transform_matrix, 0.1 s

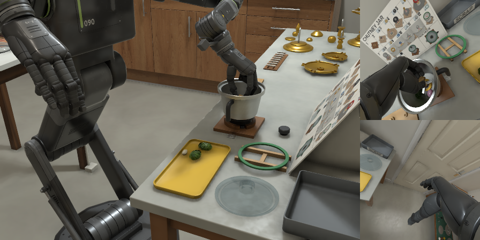R 424 -379 320, 0 0 -100, 100 0 0, 96, tips 15 -12 123, 21 106 124, 4 106 125, -13 107 122, -28 104 102. L 416 224 115, 0 0 -100, -96 -26 0, 12, tips 15 -34 124, 23 -61 125, 6 -61 125, -10 -42 56, -22 -42 51. Base. Camera 991 -700 584, -59 67 -46, 76 65 -3
right matrix: -0.001 1.000 -0.002 0.424 1.000 0.001 0.000 -0.379 0.000 -0.002 -1.000 0.320; gripper: 0.096; thumb: 0.015 -0.012 0.123; index: 0.021 0.106 0.124; middle: 0.004 0.106 0.125; ring: -0.013 0.107 0.122; little: -0.028 0.104 0.102
left matrix: 0.264 -0.965 -0.004 0.416 -0.965 -0.264 0.000 0.224 -0.001 0.004 -1.000 0.115; gripper: 0.012; thumb: 0.015 -0.034 0.124; index: 0.023 -0.061 0.125; middle: 0.006 -0.061 0.125; ring: -0.010 -0.042 0.056; little: -0.022 -0.042 0.051
base: 0.000 0.000 0.000

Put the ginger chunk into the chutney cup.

right matrix: -0.002 1.000 -0.003 0.424 1.000 0.002 0.001 -0.379 0.001 -0.003 -1.000 0.320
left matrix: 0.265 -0.964 -0.004 0.417 -0.964 -0.265 0.000 0.223 -0.001 0.004 -1.000 0.113; gripper: 0.000; thumb: 0.016 -0.045 0.121; index: 0.023 -0.057 0.123; middle: 0.006 -0.056 0.123; ring: -0.010 -0.041 0.057; little: -0.021 -0.041 0.051
